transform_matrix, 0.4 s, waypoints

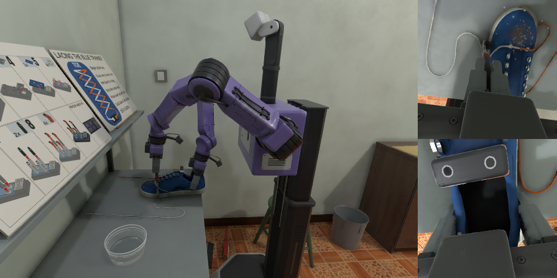R 350 -45 44, 29 3 -96, 8 -100 -1, 73. L 500 42 156, 11 -7 -99, 11 -99 9, 9. Base. Camera 321 885 567, -4 -95 -31, -100 4 2
right matrix: 0.955 0.076 0.287 0.350 0.071 -0.997 0.027 -0.045 0.288 -0.005 -0.958 0.044; gripper: 0.073
left matrix: 0.988 0.108 0.113 0.500 0.117 -0.990 -0.074 0.042 0.104 0.087 -0.991 0.156; gripper: 0.009
base: 0.000 0.000 0.000

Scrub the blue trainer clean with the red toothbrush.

right matrix: 0.957 0.090 0.277 0.350 0.085 -0.996 0.028 -0.045 0.278 -0.003 -0.961 0.037; gripper: 0.063
left matrix: 0.982 0.158 0.105 0.495 0.167 -0.982 -0.086 0.039 0.089 0.102 -0.991 0.155; gripper: 0.000
base: 0.000 0.000 -0.001
